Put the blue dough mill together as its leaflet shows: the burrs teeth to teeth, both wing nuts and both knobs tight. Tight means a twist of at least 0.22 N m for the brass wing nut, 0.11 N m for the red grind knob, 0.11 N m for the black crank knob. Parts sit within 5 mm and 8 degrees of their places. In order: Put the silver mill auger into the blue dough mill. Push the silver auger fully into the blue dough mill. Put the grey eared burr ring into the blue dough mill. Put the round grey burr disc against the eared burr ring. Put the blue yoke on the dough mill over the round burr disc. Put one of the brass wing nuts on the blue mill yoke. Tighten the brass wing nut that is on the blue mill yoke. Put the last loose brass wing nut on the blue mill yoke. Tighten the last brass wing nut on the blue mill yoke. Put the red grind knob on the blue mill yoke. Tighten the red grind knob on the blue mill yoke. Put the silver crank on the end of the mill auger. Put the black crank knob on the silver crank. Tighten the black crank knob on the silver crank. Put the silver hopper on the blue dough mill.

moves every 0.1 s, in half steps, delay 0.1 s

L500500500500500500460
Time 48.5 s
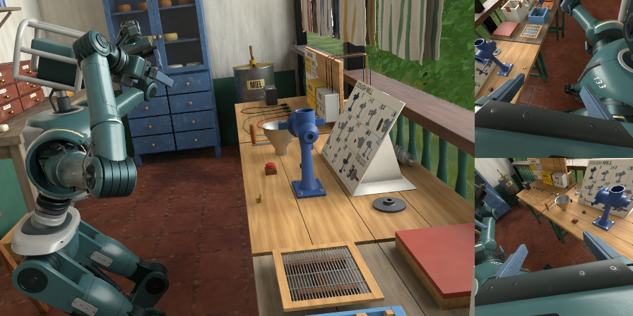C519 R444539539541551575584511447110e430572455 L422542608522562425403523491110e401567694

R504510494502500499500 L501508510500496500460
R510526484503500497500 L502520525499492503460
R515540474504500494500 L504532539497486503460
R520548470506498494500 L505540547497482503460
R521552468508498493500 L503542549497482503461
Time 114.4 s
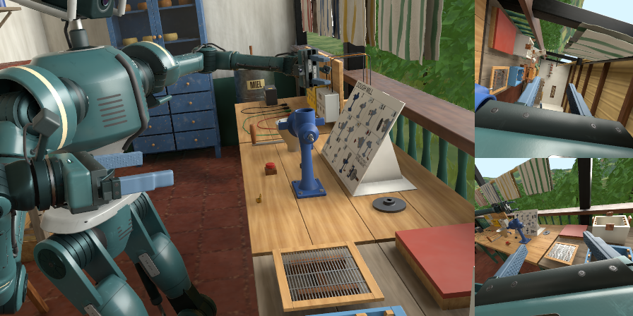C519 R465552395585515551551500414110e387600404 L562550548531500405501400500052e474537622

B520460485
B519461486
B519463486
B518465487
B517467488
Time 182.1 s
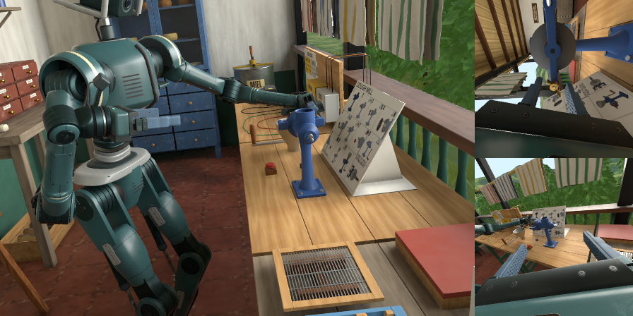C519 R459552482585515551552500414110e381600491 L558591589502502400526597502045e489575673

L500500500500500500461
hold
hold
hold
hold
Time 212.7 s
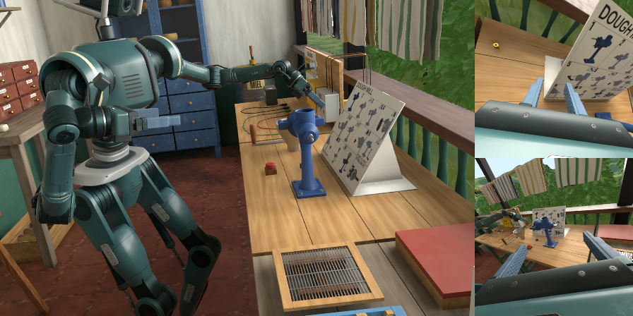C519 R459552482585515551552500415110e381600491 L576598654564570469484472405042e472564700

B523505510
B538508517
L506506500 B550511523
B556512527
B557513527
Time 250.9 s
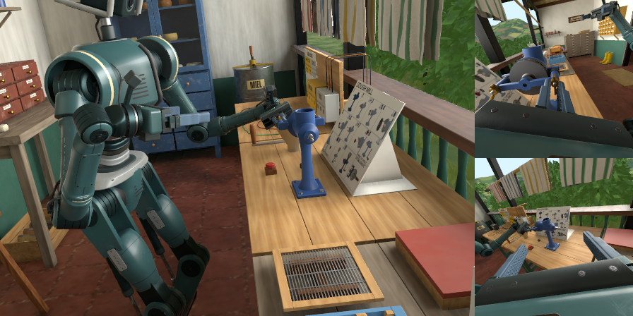C519 R473552481579515560561500421110e393600482 L529592588503503400412548499013e455606655

L494488500500504382500e501504483
L492490501500504382500e501502483
L490492501501506391500e501502485
L489496499502506428500
hold
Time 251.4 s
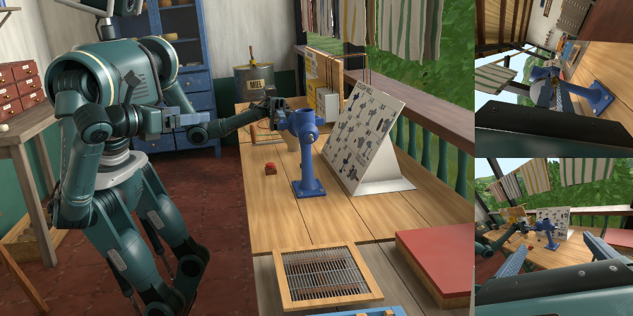C519 R473552481579515560561500421110e393600482 L530590588505501400496600500013e455607650

hold
hold
L488500502500504500532
hold
L492500501
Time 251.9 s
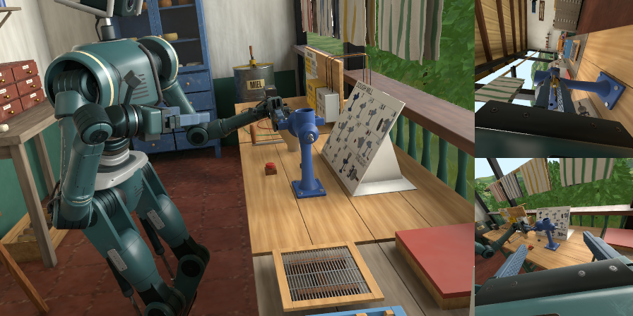C519 R472552481578515560561500421110e393600482 L529590588504500400509600500020e455607650

hold
hold
hold
L500502500500500525500
L500502500499500570500
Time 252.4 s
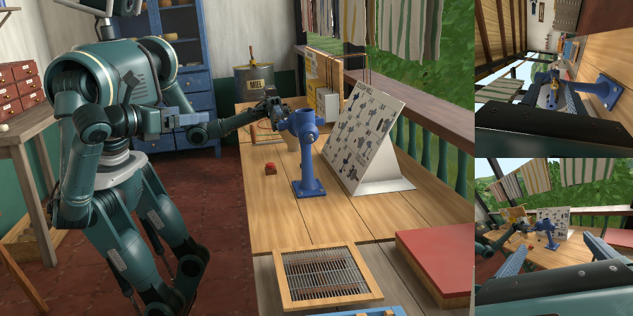C519 R472552481579515560561500421110e393600482 L528590588503500400508600500045e455607650

L500500500500500603500
L500500500499500616500e502496514
L500500500498500618500
L500500500498498616500
L501500502498498616500
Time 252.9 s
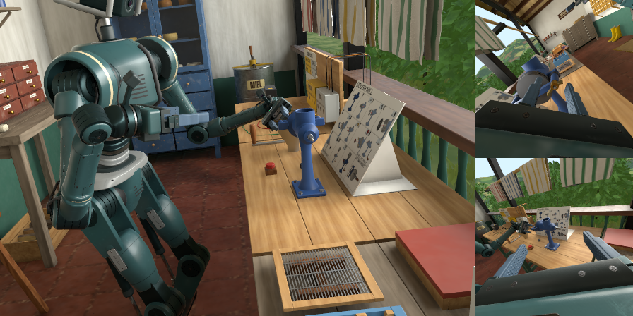C519 R472552481579515560561500421110e393600482 L528590588502501400424566499045e455606653

L501500502498498616500e500494515
L500500500498500616500
L499500498498500616500
L500500500498498616500
L500500500498498616500
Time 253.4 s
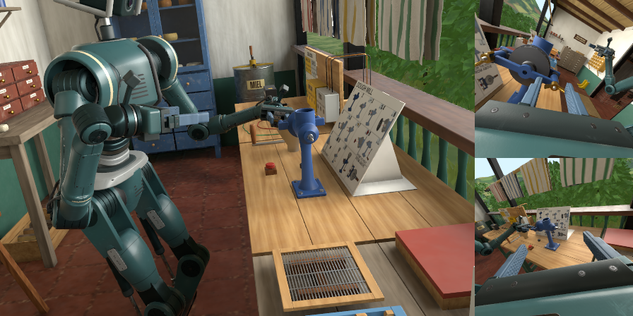C519 R472552481579515560561500421110e393600482 L528590588502501400409458497045e456604659

L500500500498498616500e502494518
L500500500498500616500
L500498500498500616500
L501498502498498616500
L501500502498498616500
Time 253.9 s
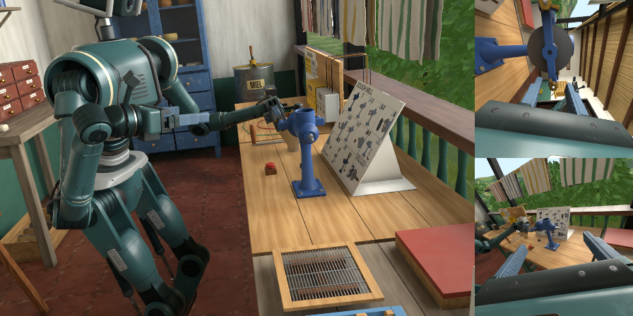C519 R472552481579515560561500421110e393600482 L528590588502501400480402499045e456602664

L500500500498500616500e505486522
L500500500498500616500
L500500500498500616500
L500500500498500616500
L500498500498500616500e508480525
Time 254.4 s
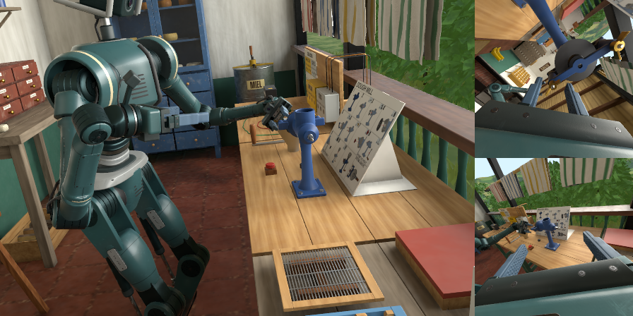C519 R472552481579515560561500421110e393600482 L528590588503500400575433502045e458598671

L500498500498500616500
L500498500498500616500
L503500501499500616500
L501500502499500616500e512476524
L500500500498498616500
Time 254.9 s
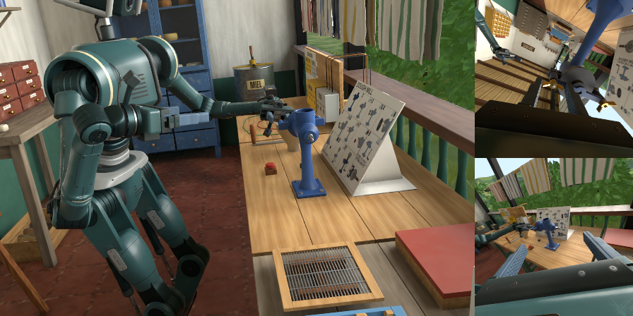C519 R472552481579515560561500421110e393600482 L528590589502501400591541503045e461590679

L499500498498498616500
L500500500498500591500
L501500502498500547500
hold
hold
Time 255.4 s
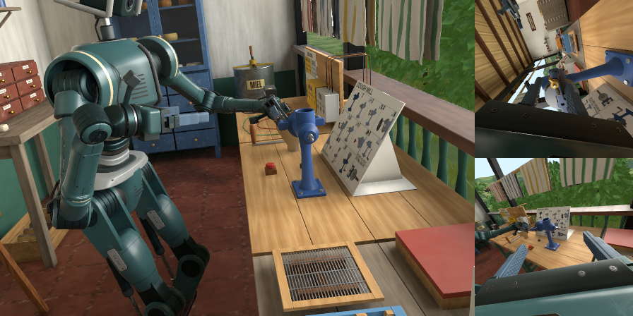C519 R472552481579515560561500421110e393600482 L528590589503501400550587502045e463586683

L500500500500500500461
hold
hold
hold
L497496499
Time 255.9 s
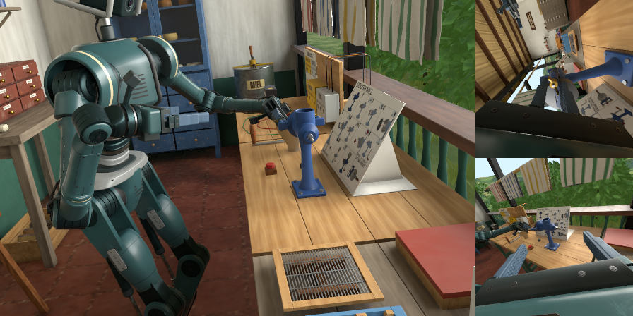C519 R472552481579515560561500421110e393600482 L529591589504501400549587503020e463586683

hold
hold
hold
L491502499502504474500
L491502499503504430500
L491504499505502398500e486530477
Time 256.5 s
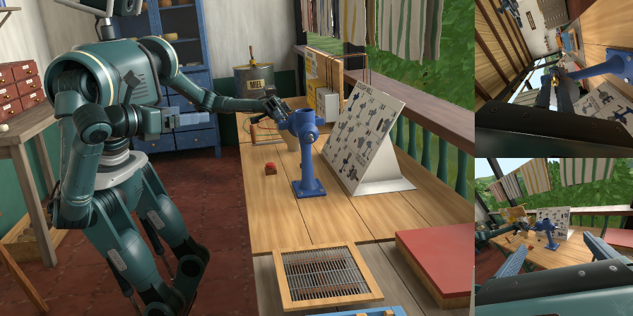C519 R472552481579515560561500421110e393600482 L529590589504500400555584502013e463586682

L493506498505502385500
L495508497504502383500
L497510499506502381500
L499510498506500382500
L504512499504500383500e488528470
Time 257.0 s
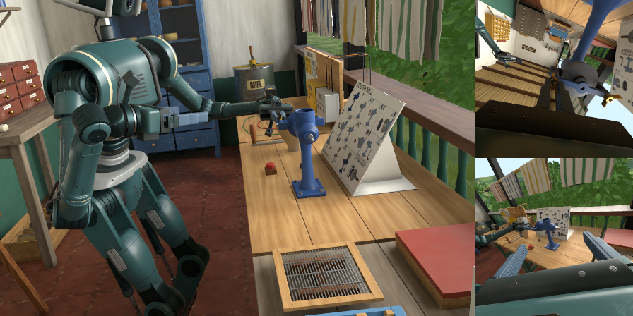C519 R472552481579515560561500421110e393600482 L528589589502500400600501502013e460593676

L506512500504498383500e490526468
L508510499504498381500e490524468
L512508498504496381500
L515508500502496382500
L515504500502494382500
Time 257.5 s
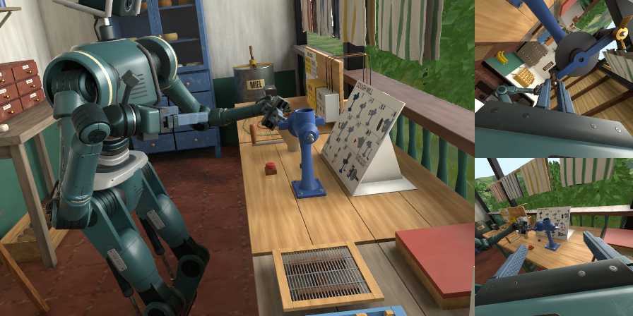C519 R472552481579515560561500421110e393600482 L526590589500500400552414500013e457599669

L516502499502494382500
L516500499499494380500e496516468
L516496499499496380500e497516465
L516494499499496380500
L515492500499496379500
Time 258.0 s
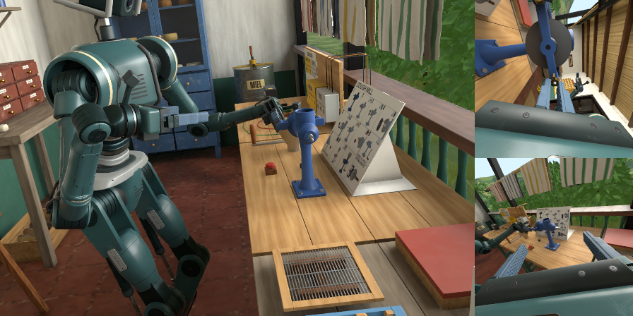C519 R472552481579515560561500421110e393600481 L526591589500502400453412498013e456603663

L515488500497496379500
L513486500497498381500
L508486499497500379500e502508472
L506484500497500379500e501508470
L504484499497500379500e500508473
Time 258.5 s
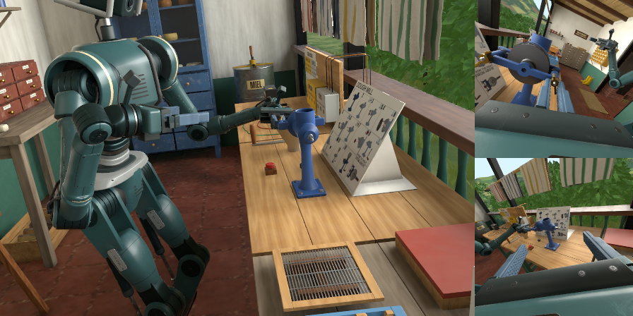C519 R472552481579515560561500421110e393600481 L528592589502503400400497498013e455605658

L500484500497502381500e501506479
L497486499497504381500e502504480
L496486499499504380500e502504480
L494488500500504382500e500504481
L491492499501504384500
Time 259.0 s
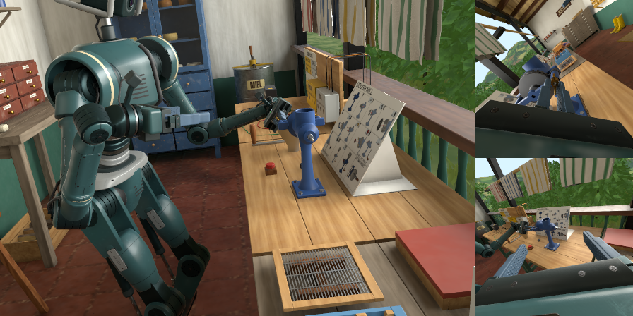C519 R473552481578515560561500421110e394600481 L529591589504502400448586499013e455607652

L489494499502504407500
L489496499501504451500
hold
hold
L489500499500504500532
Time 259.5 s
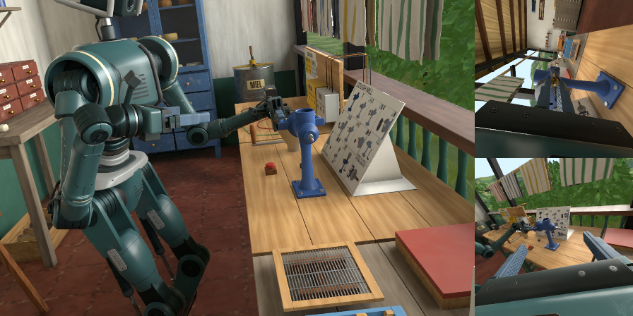C519 R473552481578515560561500421110e393600482 L530590589505500400508600501013e455607650

hold
hold
L498504501503502501500
hold
hold
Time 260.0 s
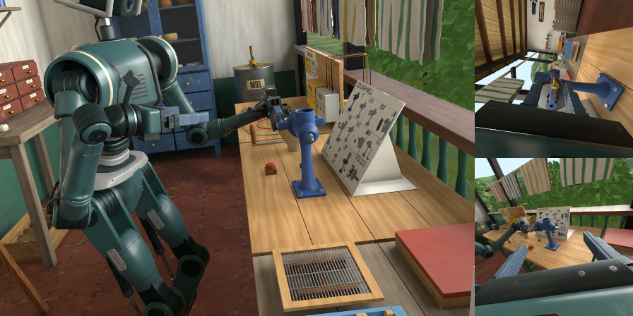C519 R472552481579515560561500421110e393600482 L528590588503500400509600501045e455607650

L500502500501500508500
L502502499500500544500
L502500499497500583500
L500500500497500602500e501498508
L500500500499498608500
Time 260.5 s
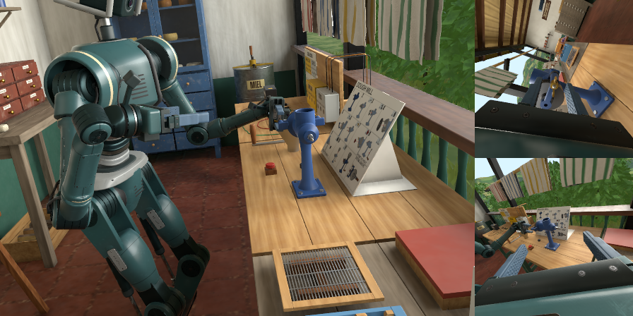C519 R472552481579515560561500421110e393600482 L528590588502501400479598500045e455607652

L500500500499498608500
L501500502497498608500
L500500500497500608500e499496511
L500500500497500608500
L500498500497500608500
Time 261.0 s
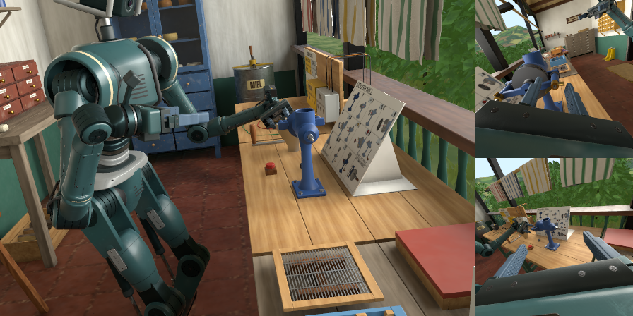C519 R472552481579515560561500421110e393600482 L528590588503501400408539498045e455606655

L500500500499498608500
L500500500499498608500e501494516
L500500500497500608500
L500500500497500608500
L501500502499500601500
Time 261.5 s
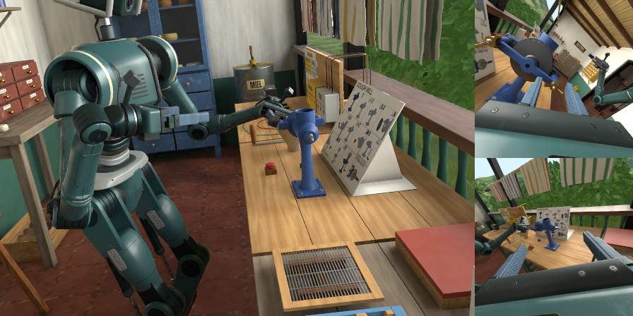C519 R472552481579515560561500421110e393600482 L528590588502501400421438498045e456603660

L500500500500500565500
L500500500
L500500500499498504500
L500500500500498500461
hold
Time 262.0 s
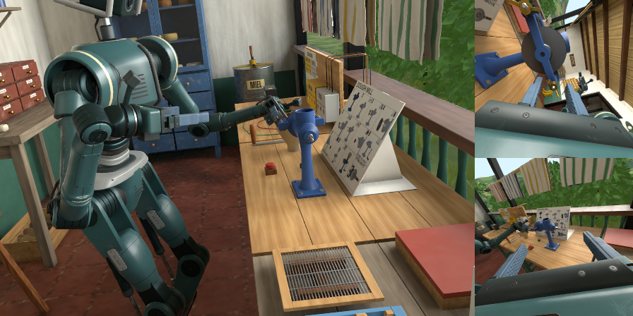C519 R472552481579515560561500421110e393600482 L528590588503501400450413498045e456602663

L500500500
hold
hold
hold
hold
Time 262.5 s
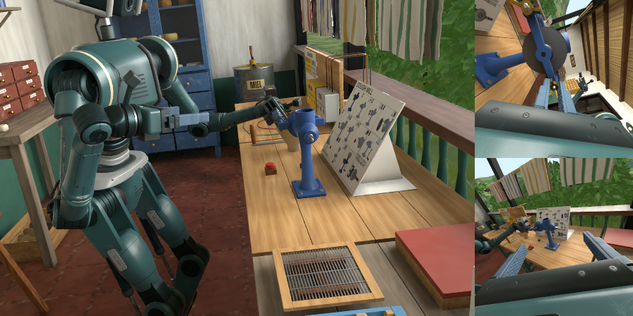C519 R472552481579515560561500421110e393600482 L528590588503501400451413498014e456603663

hold
L503498501500500494500
L503498501499500471500
L503498501501500443500e498508482
L502498499502500428500
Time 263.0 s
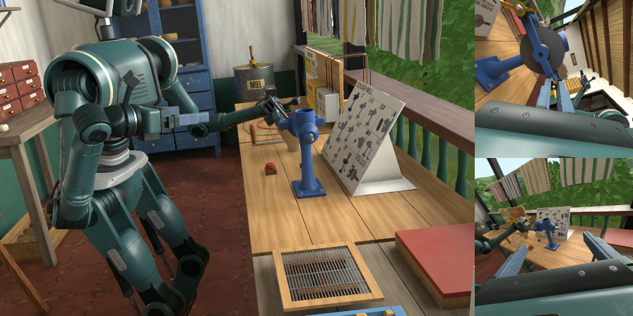C519 R472552481579515560561500421110e393600482 L528590588503501400436424498013e456603661

L502500499501500430500
L503500501502500453500
L503500501501500477500
hold
hold
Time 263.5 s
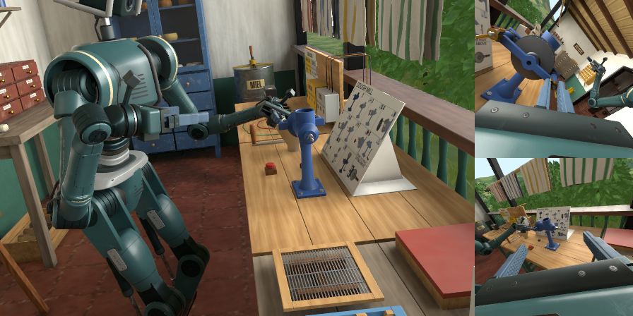C519 R472552481579515560561500421110e393600482 L528590588502500400415448498013e455604659

L503500501501500496535
hold
L500500500
hold
hold
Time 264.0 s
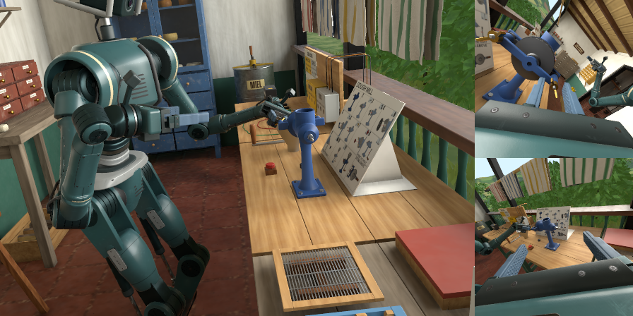C519 R472552481579515560561500421110e393600482 L528590588502501400414449498044e456604659

hold
L501500502
L500500506
L499498515
L498494528
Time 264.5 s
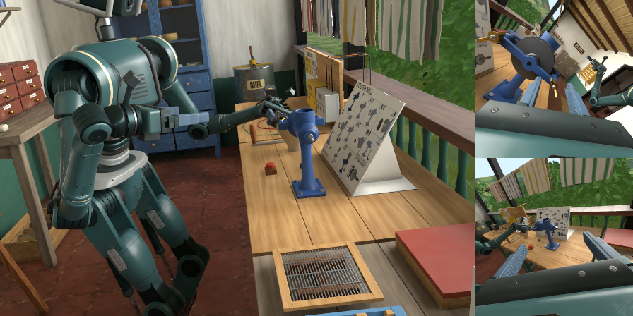C519 R472552481579515560561500421110e393600482 L528590589502501400414449498048e456604659

L499488536
L499482542
L499478542
L500478538
L499480530
